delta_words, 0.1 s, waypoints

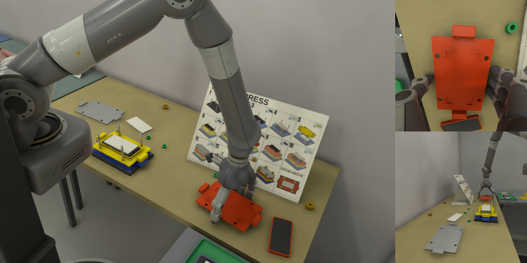R 155 767 691, 0 100 0, 61 0 79, 130, tips 0 -77 176, 30 76 178, 0 76 178, -30 76 178. Base. Camera 794, 4 58 81, 100 -7 0

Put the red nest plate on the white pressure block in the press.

R tipaway 0 close 19t500512500i500489500m500488500r500488500 B501500500
